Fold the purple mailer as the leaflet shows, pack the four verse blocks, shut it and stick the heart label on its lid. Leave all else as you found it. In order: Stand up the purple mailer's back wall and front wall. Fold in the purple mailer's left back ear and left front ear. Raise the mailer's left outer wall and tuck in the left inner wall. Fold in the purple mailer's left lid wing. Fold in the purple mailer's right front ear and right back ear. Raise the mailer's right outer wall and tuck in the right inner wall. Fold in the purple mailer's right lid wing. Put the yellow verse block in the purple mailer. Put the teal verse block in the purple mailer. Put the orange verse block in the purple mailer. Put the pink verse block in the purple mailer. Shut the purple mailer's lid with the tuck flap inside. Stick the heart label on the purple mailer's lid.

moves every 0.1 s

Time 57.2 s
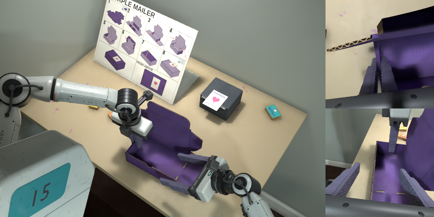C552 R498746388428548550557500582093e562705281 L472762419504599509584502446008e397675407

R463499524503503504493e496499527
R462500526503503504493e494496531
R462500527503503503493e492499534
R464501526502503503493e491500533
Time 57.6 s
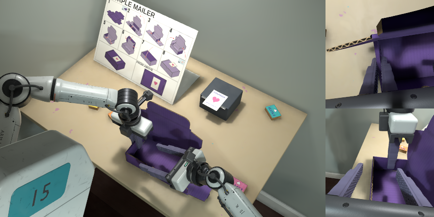C552 R482746399428542555560500580079e560704295 L472762419504599509584502446008e397675407

R467502524502503502493
R472504521501502501493
R478504518501501501493
R485504513501500501493
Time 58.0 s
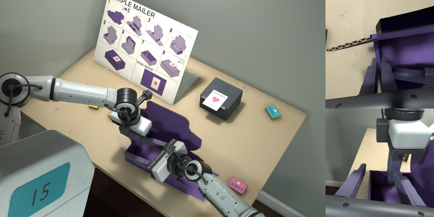C552 R470747409429539558563500578064e555704306 L471762420505599509584501446008e396675407

R486505509500499500493
R487505505499498500493
R488505503499497500493
R487505501499496500493
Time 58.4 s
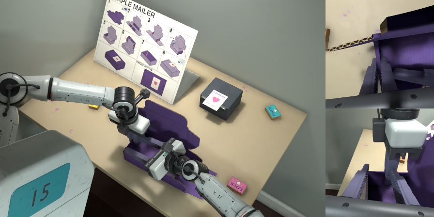C552 R470747411430538561566499576051e555704308 L470762421505599509585501447008e395675408

R487505500498495500493
R486505499498495499493
R485505499498495499493
R484505498498495500493
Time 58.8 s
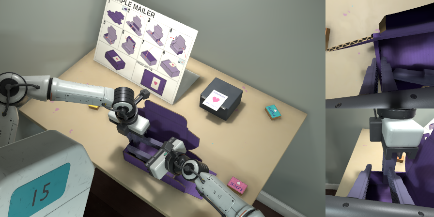C552 R470747412431538562566499575039e555703308 L470762421505599509584501446008e394675408

R484505497498494500493
hold
R483505496499494500493
hold
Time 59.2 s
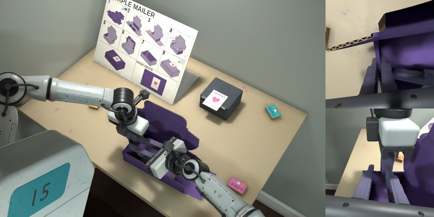C552 R471747412431538562567499574028e555704308 L470762420505599510584501446008e394675408

R482505495498494500493
hold
R481504494498493500493
hold
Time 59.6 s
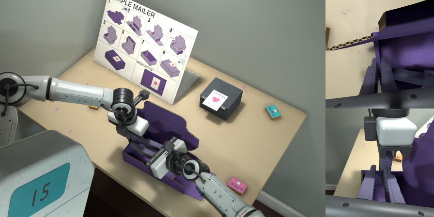C552 R471747412432538562567499574019e555704308 L470762420505599510584501446008e394675408

R480504494498493499493
hold
R479504494499493500494
R480504494
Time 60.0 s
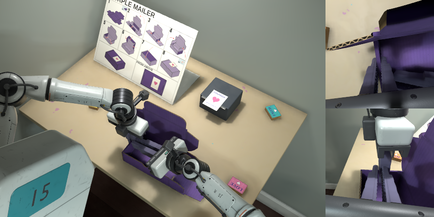C552 R472747413432539562567499574010e555703308 L469762420506599510584501445008e394675408

R479504493499493500497
hold
R479504494498493500497
R481503493498493500494
